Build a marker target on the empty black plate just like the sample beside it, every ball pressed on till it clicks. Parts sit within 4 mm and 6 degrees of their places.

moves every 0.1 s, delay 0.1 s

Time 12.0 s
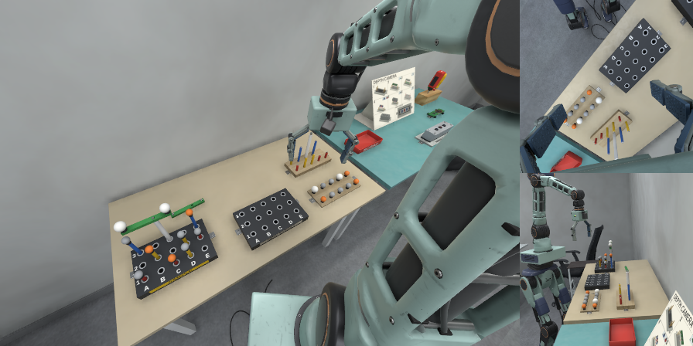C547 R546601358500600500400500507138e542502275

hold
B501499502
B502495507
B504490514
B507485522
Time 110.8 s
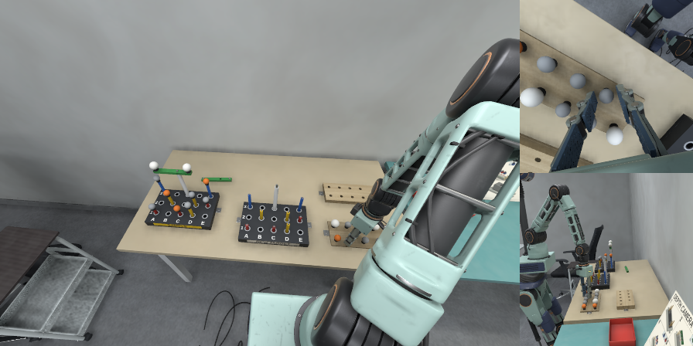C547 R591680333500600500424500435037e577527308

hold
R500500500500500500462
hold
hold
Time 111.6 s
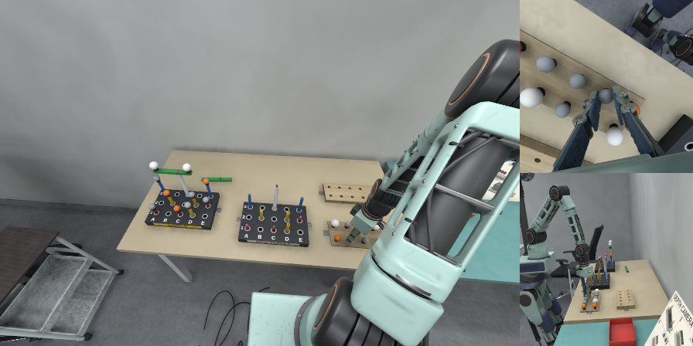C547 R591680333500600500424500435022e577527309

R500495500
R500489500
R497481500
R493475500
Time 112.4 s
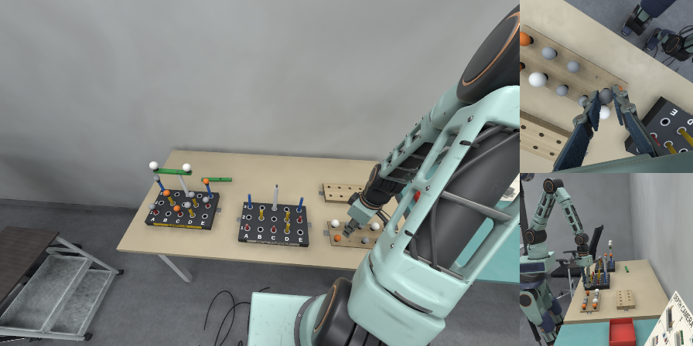C547 R583664334501600500424501435022e568517300

R450486505
R449488506
R447488506
R447488505
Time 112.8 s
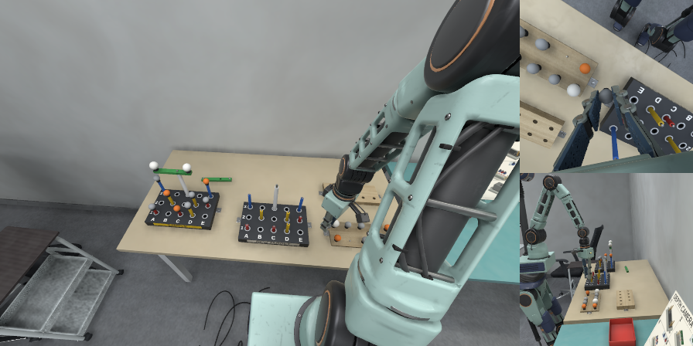C547 R561658337501600500424501435022e554511297

R446489506
R447491505
R446494506
R447498506
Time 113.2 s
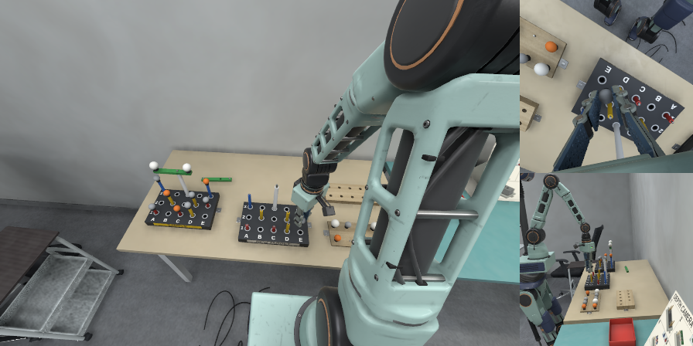C547 R537654339501600500424501435022e542508294

R448503506
R447507506
R447511506
R448513506
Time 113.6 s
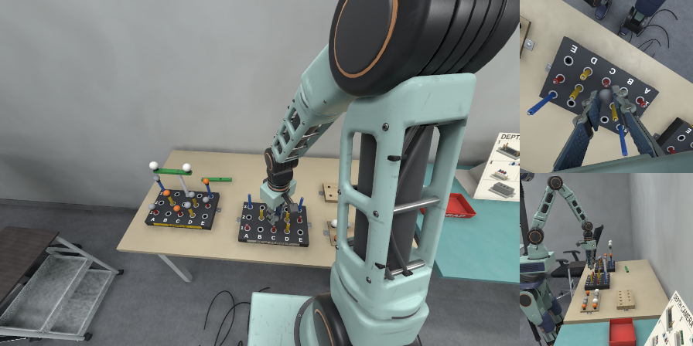C547 R514655342501600500424500435022e532510298

R453514505
R461514504
R472512503
R481510502
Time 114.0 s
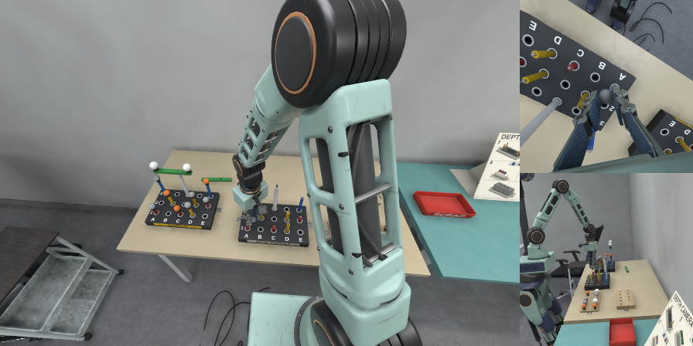C547 R495661344500600499424500435022e520516305

R491507501
R497504501
R500502500500500500500
hold
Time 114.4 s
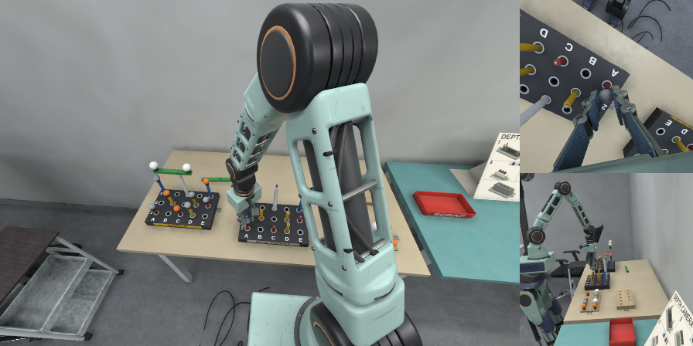C547 R491664344500600500424500435022e516519307

hold
R499501500
R498503500
R499504500
R500504500
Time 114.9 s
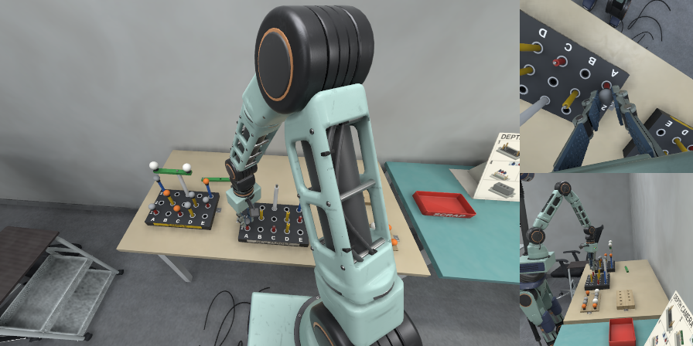C547 R491665344500600500424500435022e516519308

R500504500
R500504500
hold
hold
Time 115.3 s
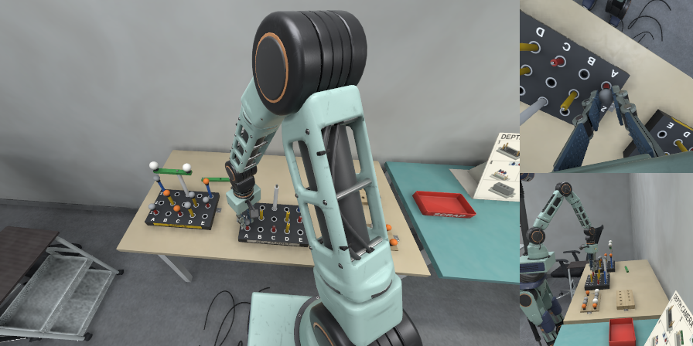C547 R491667344500600500424500435022e515520309

hold
R500503500
R500506500
R500507500
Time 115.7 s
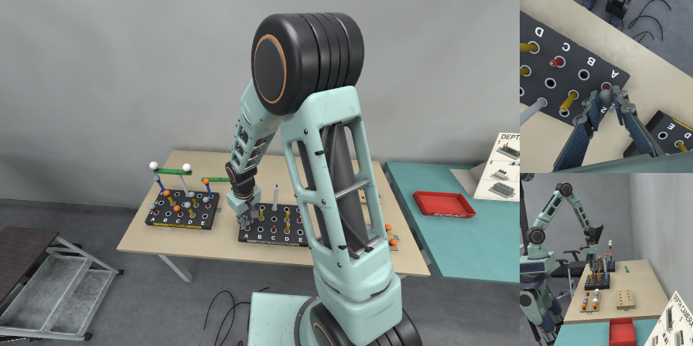C547 R491667344500600500424500435022e515521309

R501508499
R501508499
R501508500
hold
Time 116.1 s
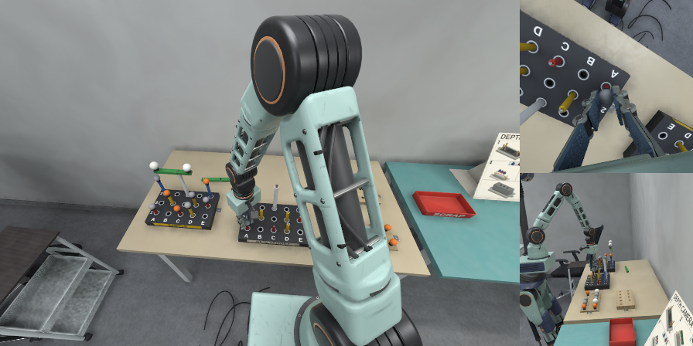C547 R491668345500600500424500435022e514521310

hold
R501508499
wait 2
R501504499
R501501499500500499516
hold
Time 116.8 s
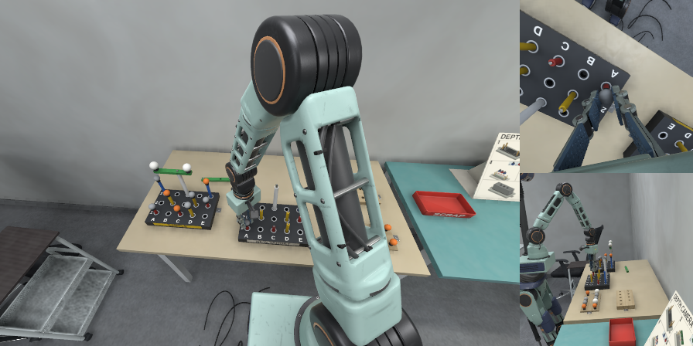C547 R491668345500600500424500435022e515521310

hold
R500499500
hold
R500495500
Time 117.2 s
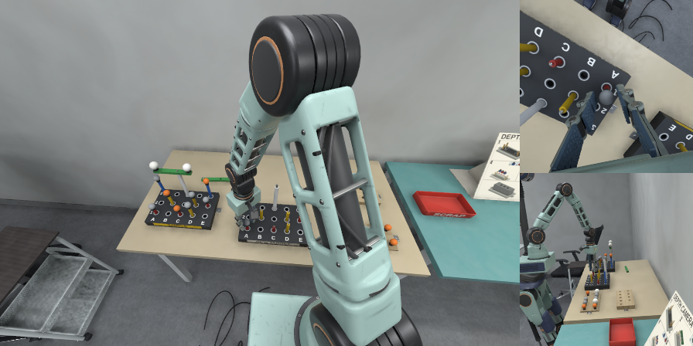C547 R491668344500600500424500435038e514521309

R500491500
R500482500
R502475500
R508471500
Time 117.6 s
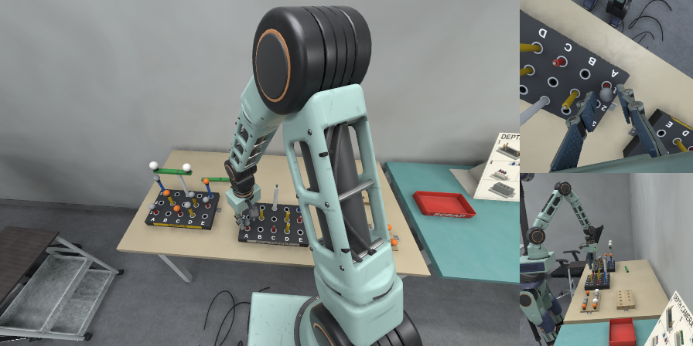C547 R491664344501600500424500435038e516519306

R515474498
R524481497
R533489496
R542498496
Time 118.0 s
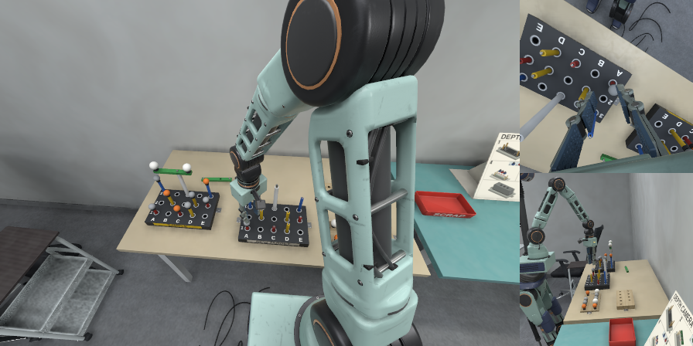C547 R497652343500600500424501435038e523512298

R547505495
R549509495500501500500
R550509495
R551509495500500500500
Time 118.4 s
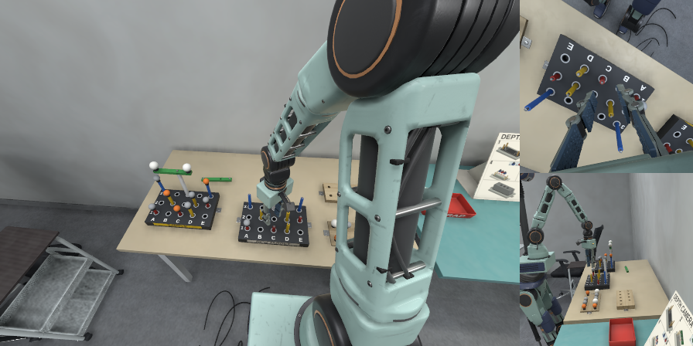C547 R517654341500600500423500436038e532510296

R550510495
R549511494
R549511494
R550512495
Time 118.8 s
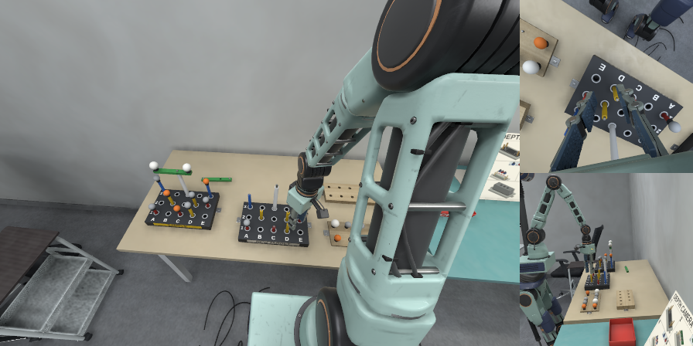C547 R539658339499600500424500436038e543510298

R550513495
R549513495
R547513494
R541513496
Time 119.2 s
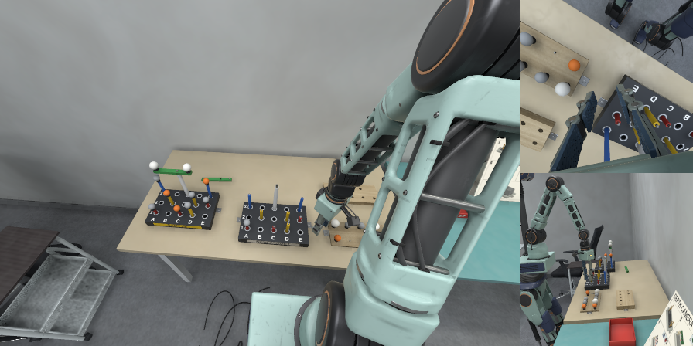C547 R561664336499600500424500436038e555514301

R533512497
R525511497
R516509498
R508507499
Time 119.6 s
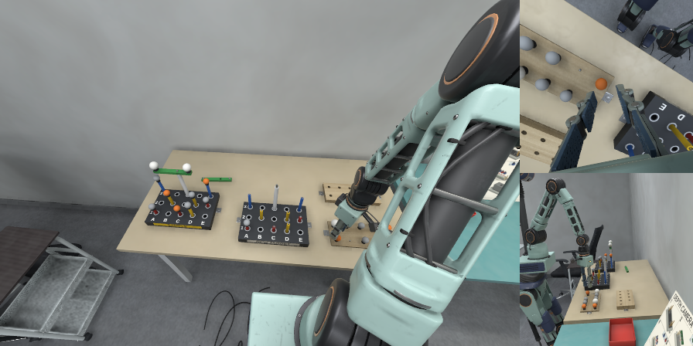C547 R576669334499600500423500436038e566518303

R502504500
hold
R500500500
hold
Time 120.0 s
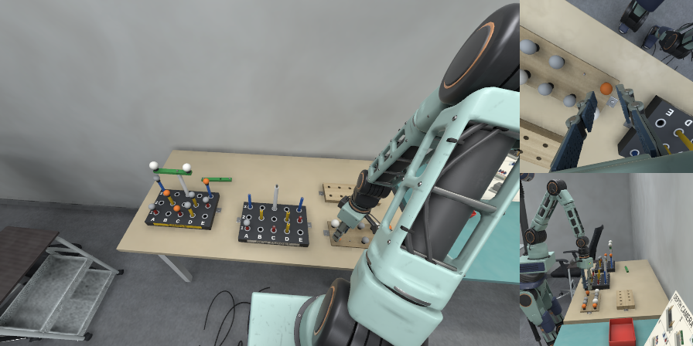C547 R578671334500600500423500436038e567519305

hold
R500505500
R500511499
R500517500
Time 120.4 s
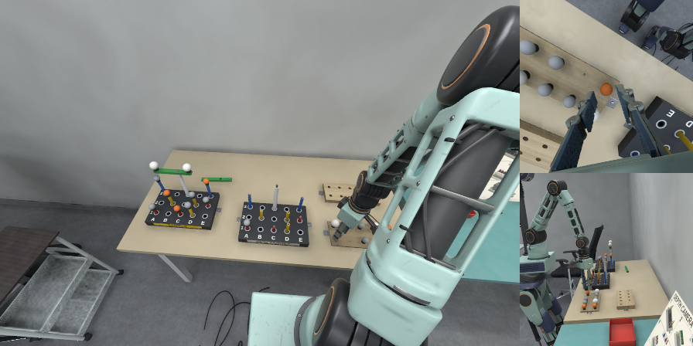C547 R578672334500600500423500436038e567520305

R500519500
R500515500
R500511499
R500505499500500500500
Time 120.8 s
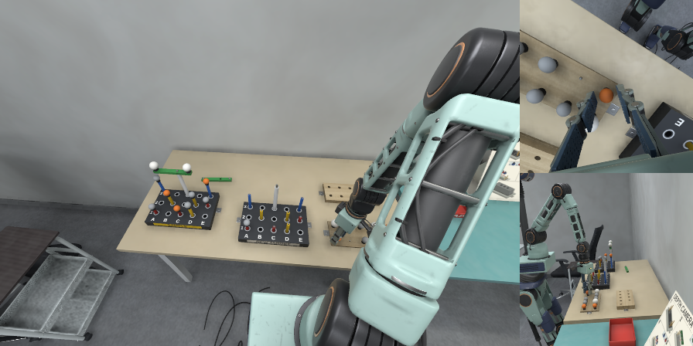C547 R578680334500600500423500436038e569525311

hold
hold
R500500500500500500462
hold
hold
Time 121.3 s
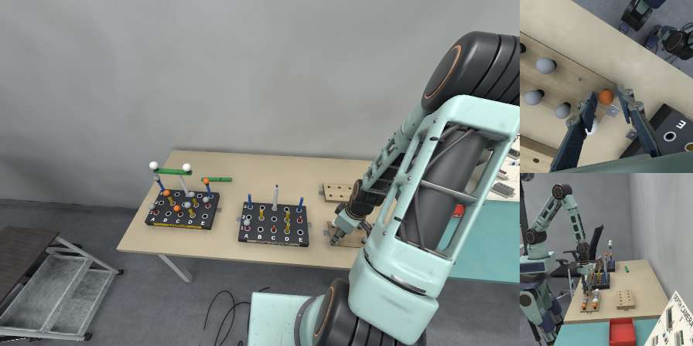C547 R578680334500600500423500436036e570526312

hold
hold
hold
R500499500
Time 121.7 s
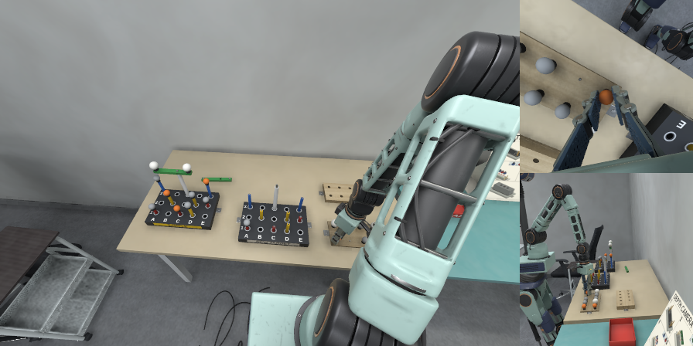C547 R578680334500600500423500436022e570526312

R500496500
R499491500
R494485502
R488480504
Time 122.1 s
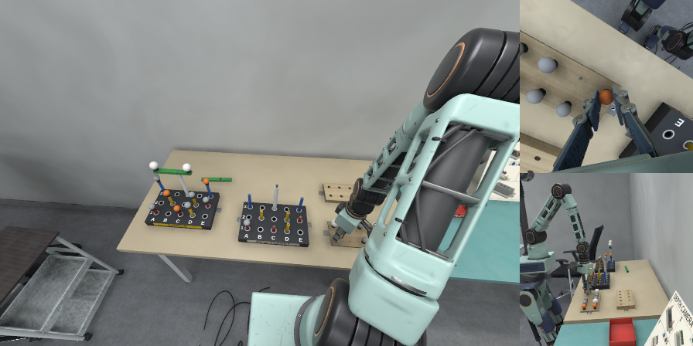C547 R578678334500600500424500436023e569525310

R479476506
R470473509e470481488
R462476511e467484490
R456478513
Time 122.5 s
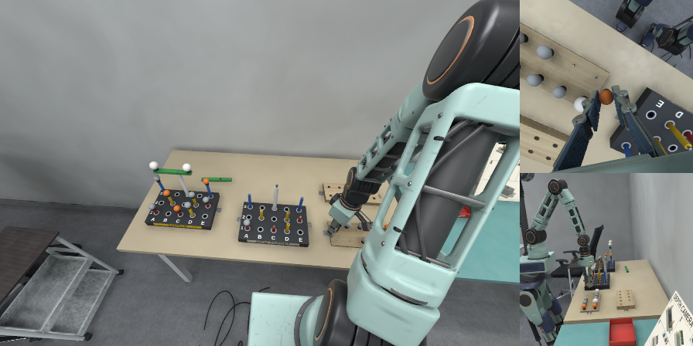C547 R570668337500600500423500436023e560517305

R454480513
R453480514
R453482514
R452484514
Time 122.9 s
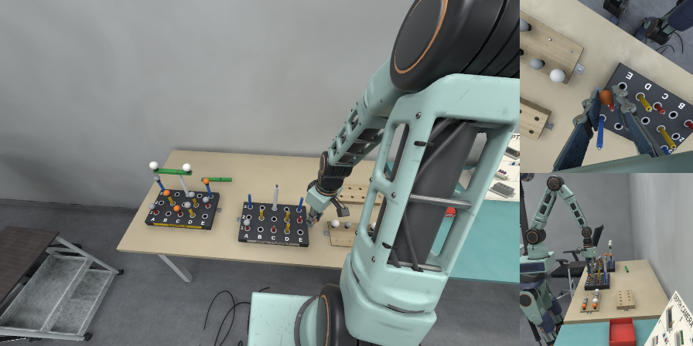C547 R550659342501600500423501436022e546512301

R452488514
R451492514
R452497514
R453500514
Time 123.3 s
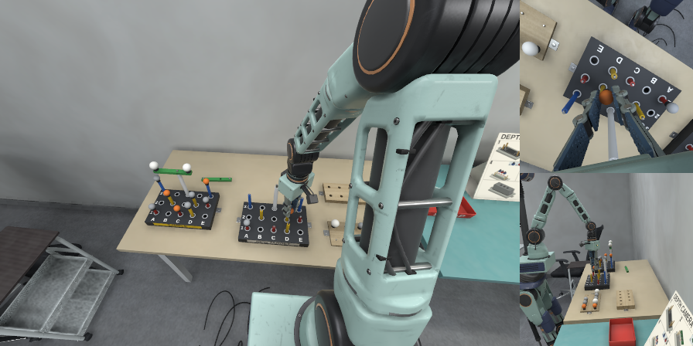C547 R528653349500600500423500436022e536511300

R458503513
R463506511
R474507507
R483506505
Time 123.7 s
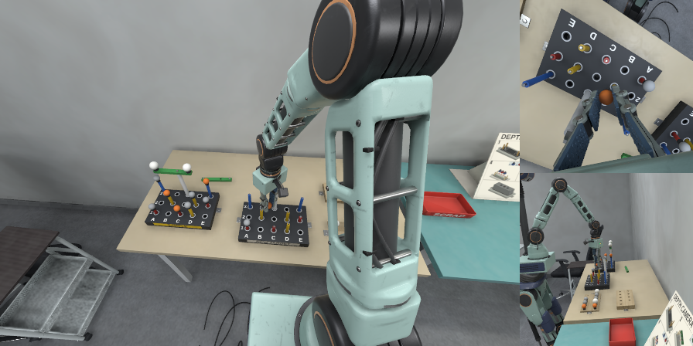C547 R510654354500600500423500436022e528515305

R492505502
R497503501
hold
R500501500
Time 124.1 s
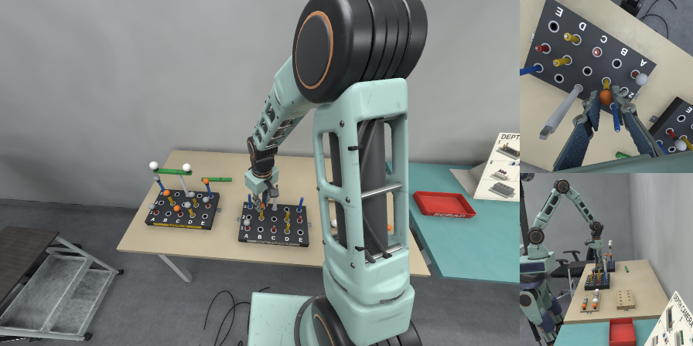C547 R505656355500600500423500436022e525516307

hold
hold
R500502500
R501504499
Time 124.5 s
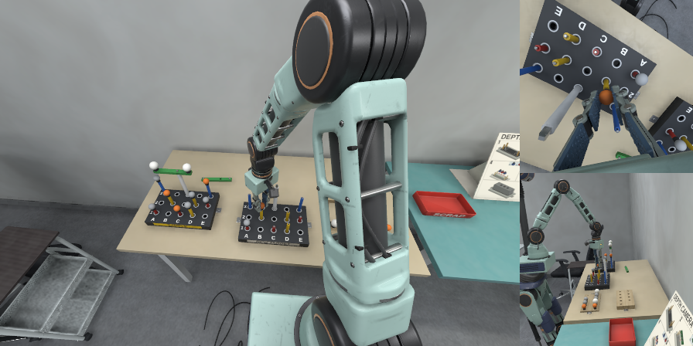C547 R505657355500600500423500436022e525517307

R501504499
R500504500
R500504500
R500504500
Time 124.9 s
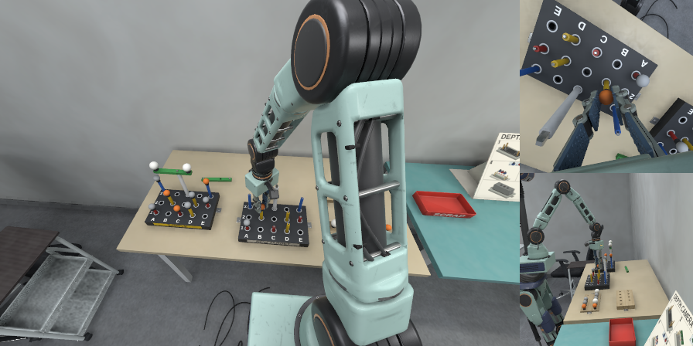C547 R505658355500600500423500436022e525517308

hold
R500501500
hold
hold
R500503500
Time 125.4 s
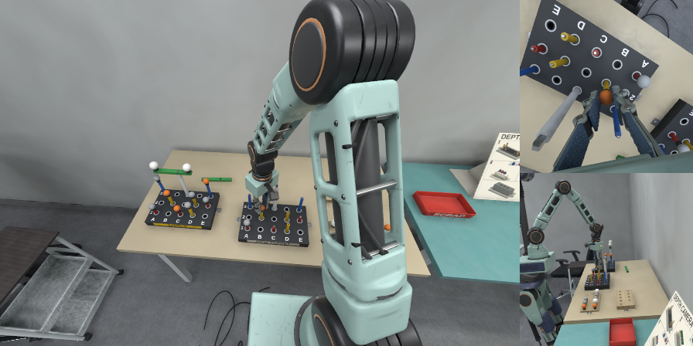C547 R505660355500600500423500436022e525518309

R500505500
R500506500
R500508500
R500509500
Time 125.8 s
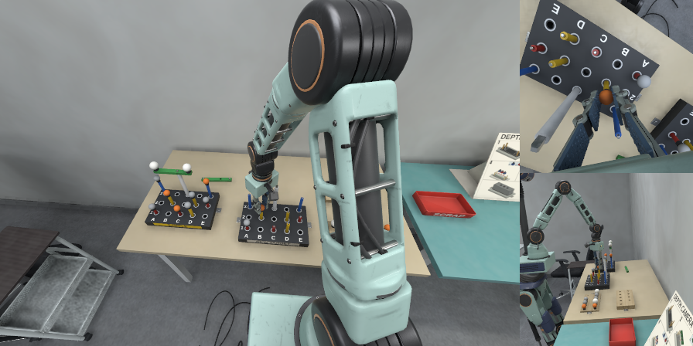C547 R505660356500600500423500436022e525518310

R500509499
R501509499
hold
hold
R501505499
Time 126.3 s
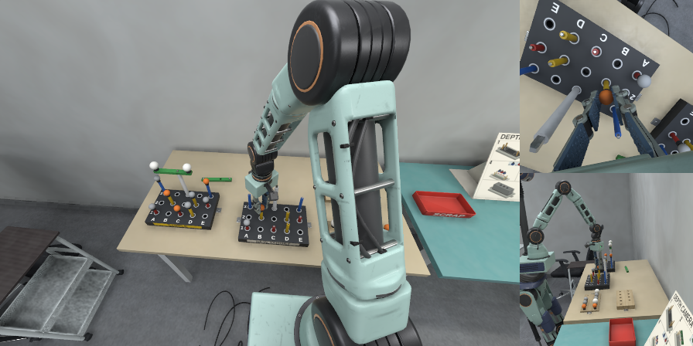C547 R505660356499600501423500436022e524519310

R501502499499500499516
R500501499
hold
hold
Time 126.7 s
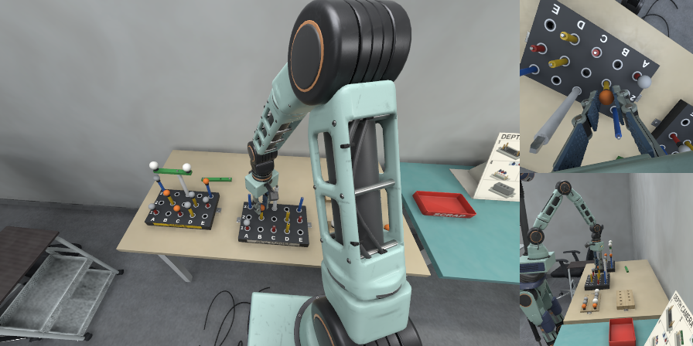C547 R505660355500600500423500436029e524518309

R501499500
R501495500
R500490500
R501481500
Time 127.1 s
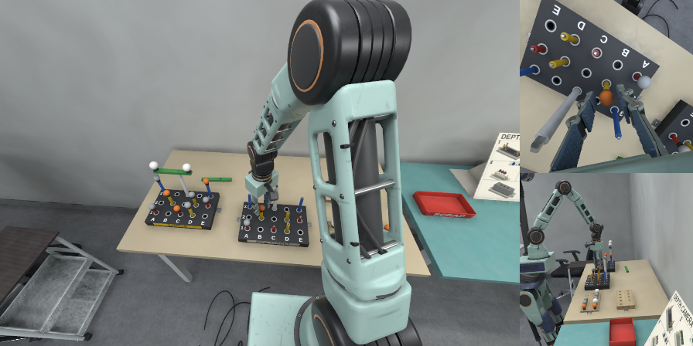C547 R505660355500600500423500436038e525518309

R504472500
R510465498
R518464496
R528470495
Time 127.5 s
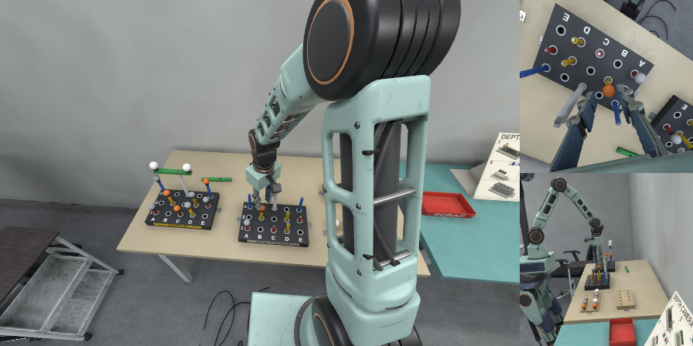C547 R507648355500600500424500436038e528512301

R536482492
R544494491
R548503490500500500500
R550509490
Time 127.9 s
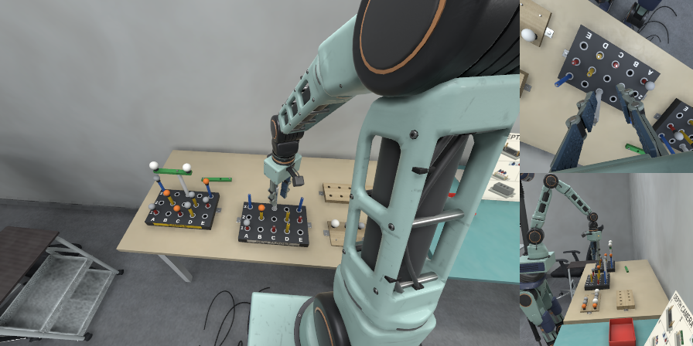C547 R522639352500600500424500436038e535507291

R551512490
R551513491
R552513490
R550513490
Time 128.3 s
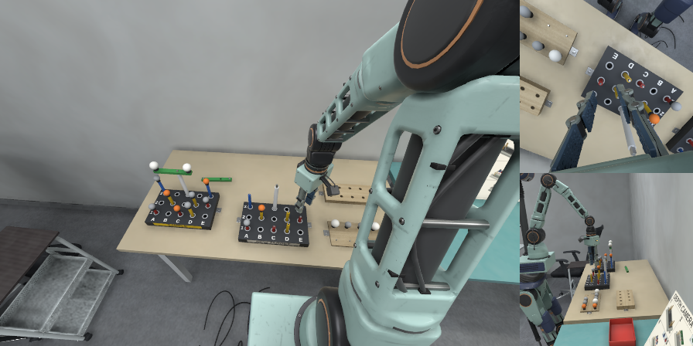C547 R545644347500600500424500435038e543507291

R551513489
R552513489
R552513490
R552513490
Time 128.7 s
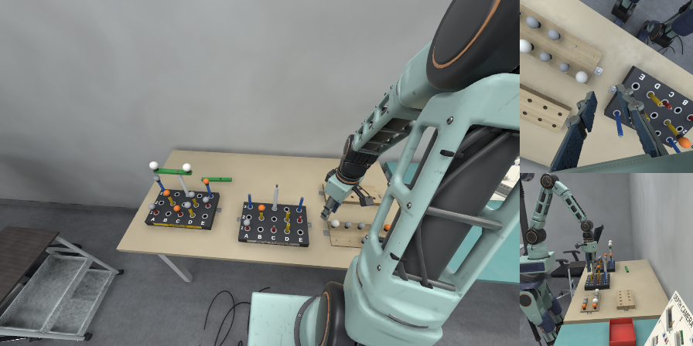C547 R567650342500600500424500435038e552509293

R551513490
R550512490
R551513489
R551513490
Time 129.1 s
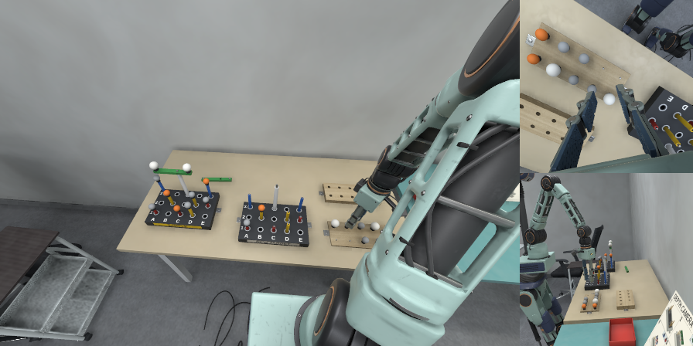C547 R590656338500600500424500435038e564513296

R552513490
R551514490
R549516490e529518504
R543517492e526518504
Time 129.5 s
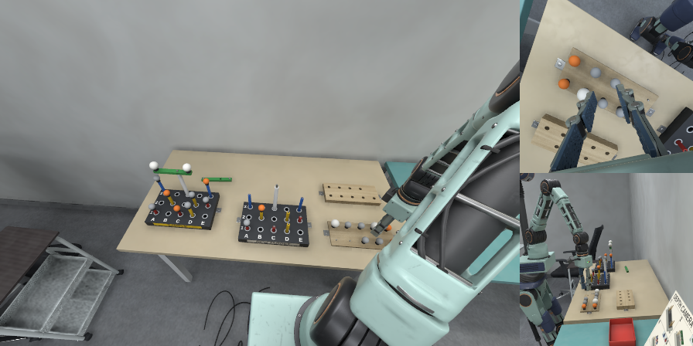C547 R612661333500600500424500435038e578520297

R536517493e524518502
R525515495e518515502
R516512497e512511503
R507508499
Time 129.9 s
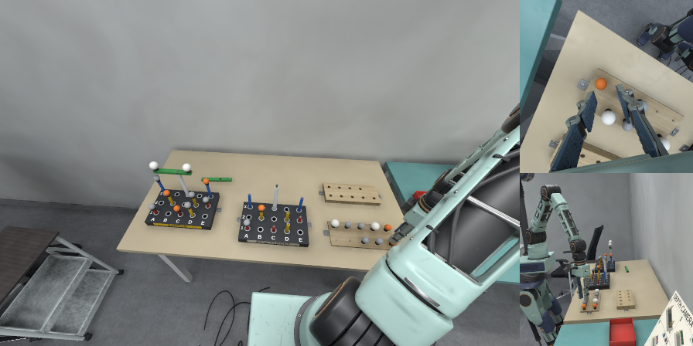C547 R628669330499600500424500435038e589528298

R502505499
R500502500500500500500
hold
hold
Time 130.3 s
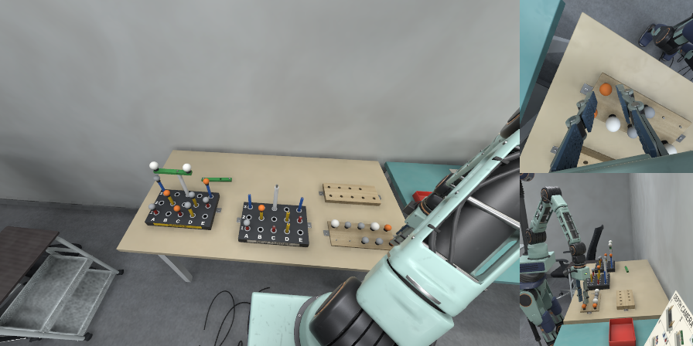C547 R630671329500600500424500435038e591530299

R500500500
R500501500
R501505500
R501510500
R500516499
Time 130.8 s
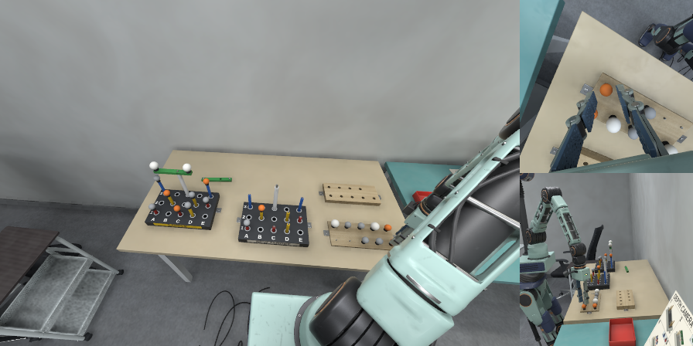C547 R630673329500600500424500435038e591530299

R500518499
R500515500
R500509500
R499505500
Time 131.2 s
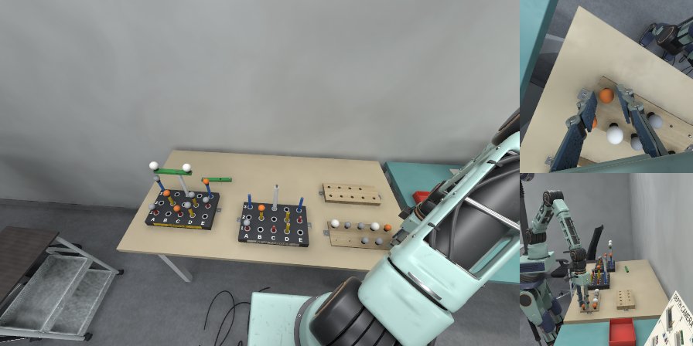C547 R630680329500600500424500435038e594535301

hold
hold
R500500500500500500462
hold
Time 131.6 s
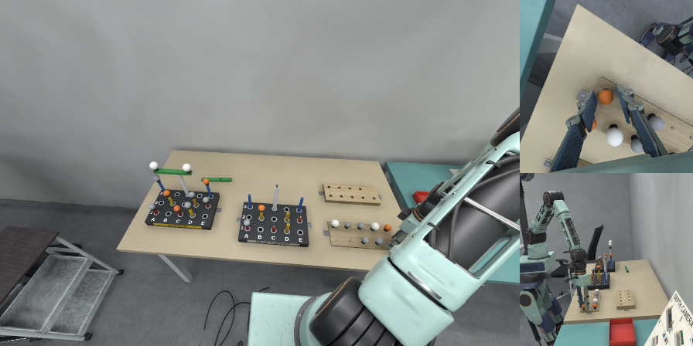C547 R630680329500600500424500435038e595536302

hold
hold
hold
hold
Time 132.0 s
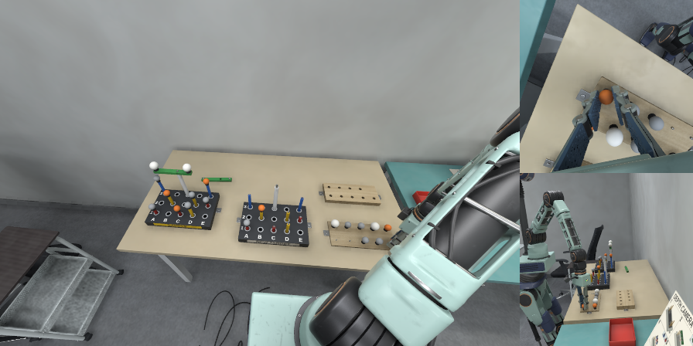C547 R630680329500600500424500435022e595536302

R500499500
R500495500
R500490500
R498482500
